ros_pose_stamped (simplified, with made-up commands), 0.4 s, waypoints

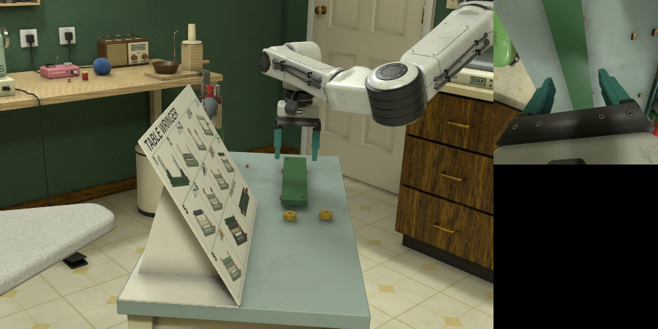R 701 154 81, 0 0 -100, 89 46 0, 76. Base. Camera 76 1376 517, 50 -80 -32, -84 -53 2
pose: {position: {x: 0.7008, y: 0.1536, z: 0.0812}, orientation: {x: -0.519, y: -0.855, z: -0.001, w: 0.000}}
gripper: {position: 0.0760}
base: {forward: 0.0000, left: 0.0000, turn_left: 0.000}

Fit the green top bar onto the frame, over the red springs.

pose: {position: {x: 0.7010, y: 0.1535, z: 0.0197}, orientation: {x: -0.515, y: -0.857, z: 0.000, w: 0.001}}
base: {forward: 0.0000, left: -0.0001, turn_left: 0.000}
